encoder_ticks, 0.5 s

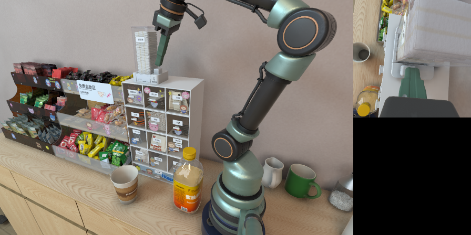R joints 25 -26 95 85 -27, 294 -137 1307, 40 -18 -90, 0 -98 20, 0. Camera 16 375 1389, 35 -83 -43, -92 -39 0
2332,1750,3135,3012,1738,0

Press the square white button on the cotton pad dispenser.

2330,1730,3199,2969,1740,0
